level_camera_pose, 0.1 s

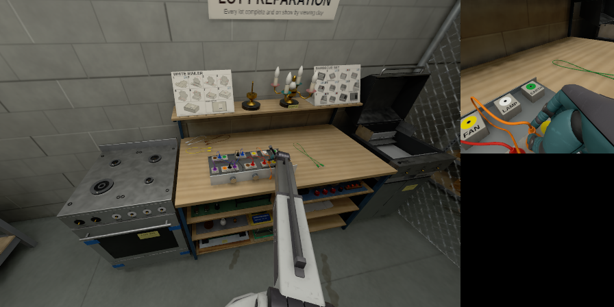R 285 752 905, -45 77 44, 75 7 65, 0, tips 13 39 121, 18 59 122, 7 33 70, -8 29 64, -17 31 57. Base. Camera 825, 0 61 79, 100 0 0
R571688476455577544575507565000t500500500i500500500m500500500r500500500l500500500 B500500500

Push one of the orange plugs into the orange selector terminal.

R571688476454578543575508565000t503516493i501485495r499500499l501500500
